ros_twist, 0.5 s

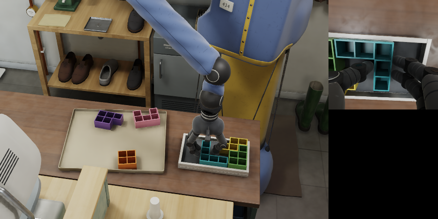R 677 152 52, 0 -1 -100, 39 -92 1, 34, tips 0 -30 177, 15 27 178, -15 27 178. Base. Camera 1671 592 1266, -62 -39 -68, -53 85 1

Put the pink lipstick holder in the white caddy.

twist: {linear: {x: 0.000, y: 0.000, z: 0.016}, angular: {x: 0.00, y: 0.00, z: 0.00}}
gripper: {position: 0.038}
thumb: {thumb_x: 0.000, thumb_y: 0.000, thumb_z: 0.000}
index: {index_x: 0.000, index_y: 0.003, index_z: 0.000}
middle: {middle_x: 0.000, middle_y: 0.003, middle_z: 0.000}
cmd_vel: {linear: {x: 0.000, y: 0.000}, angular: {z: 0.000}}
